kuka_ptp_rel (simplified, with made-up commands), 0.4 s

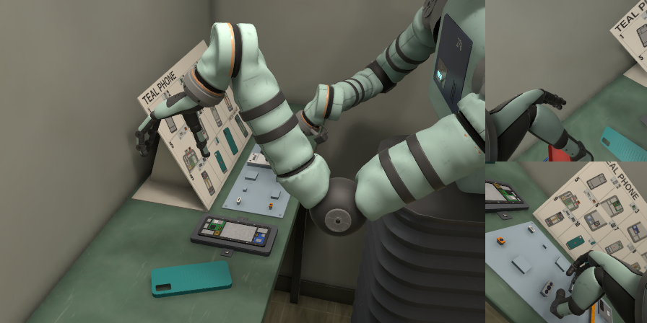R joints 17 43 -47 125 38 -105 102, 368 -184 49, 0 -2 -100, 99 -16 0, 17, tips 14 19 91, 14 60 92, 6 36 62. L joints 47 7 4 105 61 -145 67, 535 186 285, 0 0 -100, -100 0 0, 81, tips 13 10 103, 18 -89 104, 3 -90 105. Torso joints 356. Base. Camera 346 899 695, 9 -86 -51, -99 -11 1

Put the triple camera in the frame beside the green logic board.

R: PTP_REL {A1 -0.86, A2 -0.38, A3 -1.85, A4 -2.67, A5 -3.99, A6 4.63, A7 -0.62}
R: GRIP(17.0)
